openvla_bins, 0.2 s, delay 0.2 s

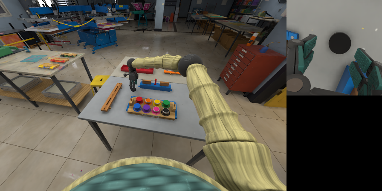R -96 -99 993, -1 73 68, 18 -67 72, 76. Base. Head -4 43. Camera 679, 0 -73 -69

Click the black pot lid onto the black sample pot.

128 128 129 128 128 128 174 128 128 128 128 128
